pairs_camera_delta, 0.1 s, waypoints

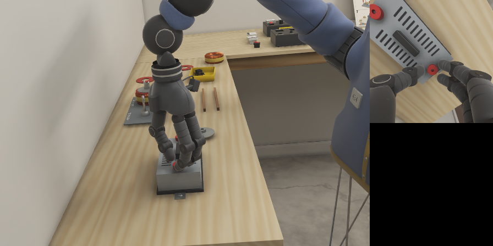R -18 73 871, 9 91 40, 68 24 -70, 24, tips 0 -24 176, 15 22 178, -15 23 178. Camera 494, -9 -91 -40

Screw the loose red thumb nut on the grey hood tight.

position x=-1 y=+1 z=-3 rotation rx=-4.3 ry=-43.8 rz=-19.0 grip=-1 thumb thumb_x=+0 thumb_y=+0 thumb_z=+0 index index_x=+0 index_y=+0 index_z=+0 middle middle_x=+0 middle_y=+1 middle_z=+0
